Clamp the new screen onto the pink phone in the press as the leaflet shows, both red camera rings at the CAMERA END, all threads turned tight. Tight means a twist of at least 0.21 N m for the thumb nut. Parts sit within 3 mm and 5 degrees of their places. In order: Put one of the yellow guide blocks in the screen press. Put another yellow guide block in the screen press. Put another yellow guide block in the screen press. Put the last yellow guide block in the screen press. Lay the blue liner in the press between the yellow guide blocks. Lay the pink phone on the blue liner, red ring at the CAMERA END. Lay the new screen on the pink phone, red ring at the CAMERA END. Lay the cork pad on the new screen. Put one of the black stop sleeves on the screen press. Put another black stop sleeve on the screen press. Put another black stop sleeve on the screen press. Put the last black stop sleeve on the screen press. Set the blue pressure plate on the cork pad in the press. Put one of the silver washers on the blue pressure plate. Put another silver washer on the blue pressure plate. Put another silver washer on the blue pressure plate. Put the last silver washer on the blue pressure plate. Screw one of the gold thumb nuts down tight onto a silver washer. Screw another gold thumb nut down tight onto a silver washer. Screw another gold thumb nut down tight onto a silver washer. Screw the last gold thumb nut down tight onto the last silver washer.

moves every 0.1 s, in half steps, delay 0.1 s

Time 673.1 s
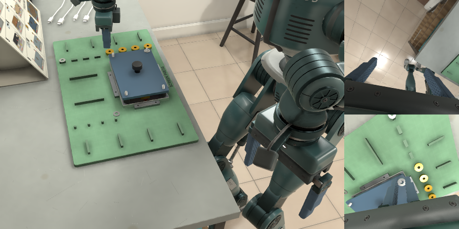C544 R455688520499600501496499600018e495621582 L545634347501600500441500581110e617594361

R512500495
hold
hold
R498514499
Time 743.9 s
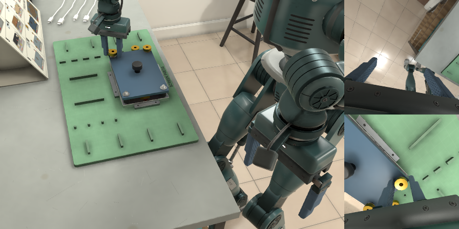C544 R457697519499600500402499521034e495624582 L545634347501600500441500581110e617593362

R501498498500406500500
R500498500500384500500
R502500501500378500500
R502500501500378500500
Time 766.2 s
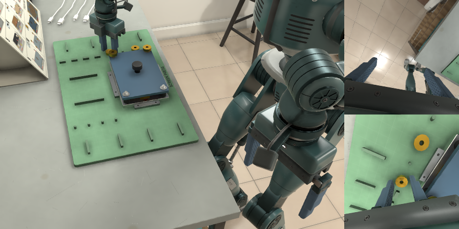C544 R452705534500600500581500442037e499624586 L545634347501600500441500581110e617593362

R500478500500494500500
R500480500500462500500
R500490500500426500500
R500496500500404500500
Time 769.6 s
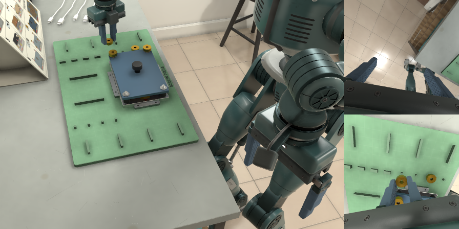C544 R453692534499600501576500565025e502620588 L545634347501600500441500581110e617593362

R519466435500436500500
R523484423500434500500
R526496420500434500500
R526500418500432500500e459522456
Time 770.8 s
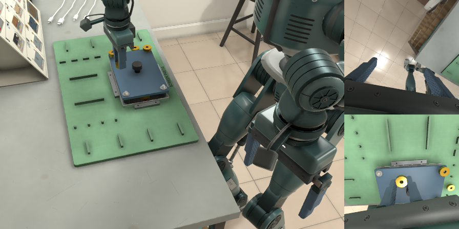C544 R467683487499600500450500586025e481634561 L545634347501600500441500581110e617593362

R521500435500446500500
R514500452498460501500
R507500475498480499500
R504500493500494500500
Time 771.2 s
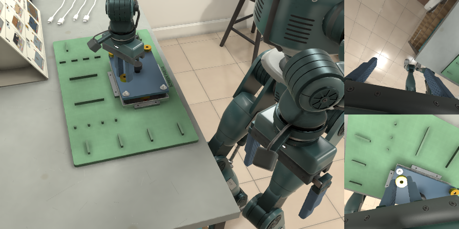C544 R471683474499600500420499560025e477637548 L545634347501600500441500581110e617593362

hold
R500500500500500500500
hold
R500502500
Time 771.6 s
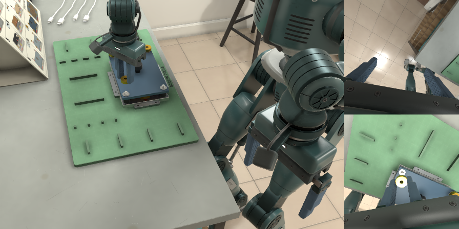C544 R472683473499600500419500558025e477637547 L545634347501600500441500581110e617593362

R499518502500502500500
R499534502
R499538502500502500500
R500532500
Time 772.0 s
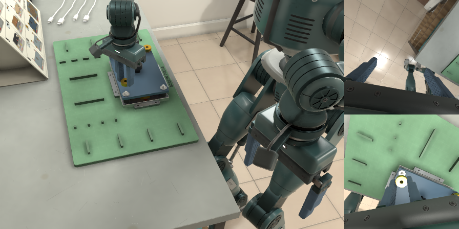C544 R472688473499600500419500559025e477639548 L545634347501600500441500581110e617593362

R500524500
R500516500
R500510500
R500508500
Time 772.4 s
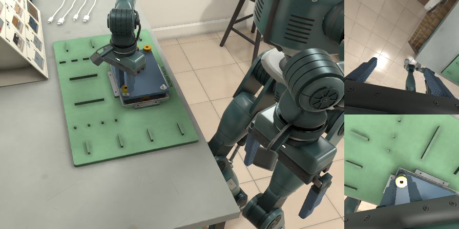C544 R472692473499600500419500559025e478640548 L545634347501600500441500581110e617593362

R500506500
hold
hold
R500502500500546500500
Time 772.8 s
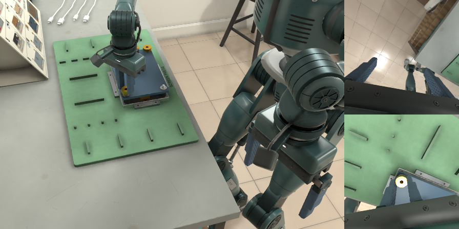C544 R472693473499600500419500559025e478640548 L545634347501600500441500581110e617593362

R498502499500594500500
R498502499500614500500
R498502499500616500500
R498502499500616500500
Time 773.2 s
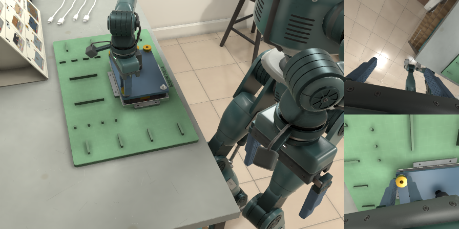C544 R472693473499600500469500595025e478642548 L545634347501600500441500581110e617593362

R498502499500616500500
R498502499500616500500
R498502499500618500500
R498502499499616502500
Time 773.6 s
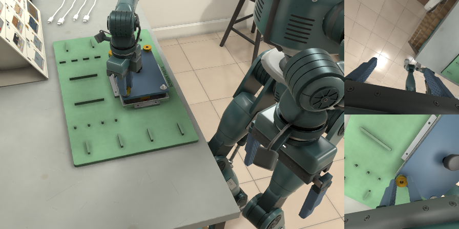C544 R472693473500600500550500587025e479644547 L545634347501600500441500581110e617593362

R498502499499616502500
R498502499500616500500
R498502499498616499500
R500502500499616502500
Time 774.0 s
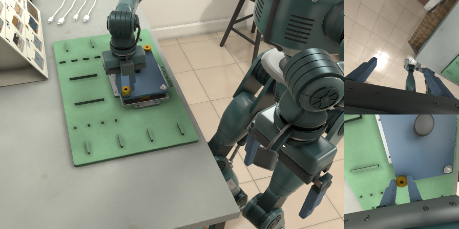C544 R472693473500600500598500521025e480647547 L545634347501600500441500581110e617593362

R500502500499616502500
R500502500500616500500
R500502500500616500500
R501502498500614500500
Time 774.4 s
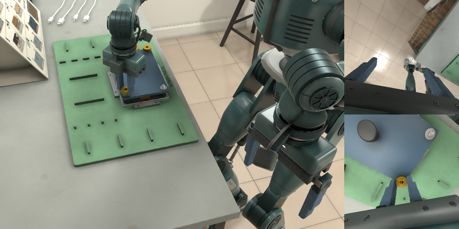C544 R472693473500600500581500441025e481649547 L545634347501600500441500581110e617593362

R501502498500614500500
R501502498500616500500
R501502498500616500500
R501502498499616502500e504510499
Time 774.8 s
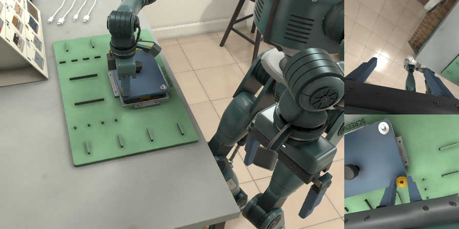C544 R471694473500600500500500400025e482654546 L545634347501600500441500581110e617593362

R501502498499614502500e499496502
R501502498498616499500
R501502498498614499500
R501502498498614499500
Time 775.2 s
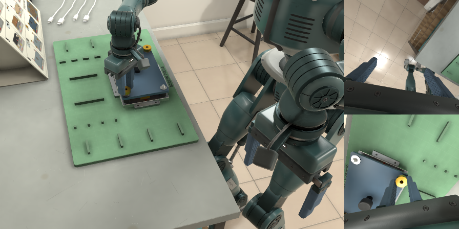C544 R472694473499600500426500433025e483655545 L545634347501600500441500581110e617593362

R499502498498608499500
R499502498498570499500
hold
hold
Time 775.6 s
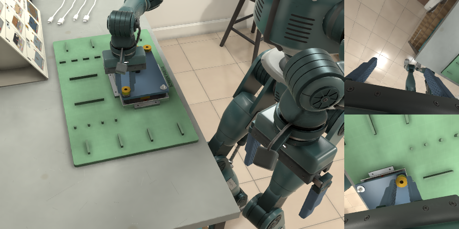C544 R472694473500600500402500478025e484657545 L545634347501600500441500581110e617593362

hold
R499502498500500500510
R499502498500500500509
hold
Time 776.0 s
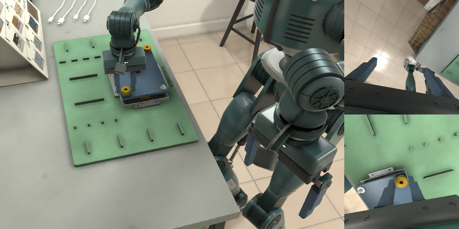C544 R471694473500600500402500478035e484657544 L545634347501600500441500581110e617593362

hold
R502500501499474502500
R500504500500428500500
R500506500500396500500
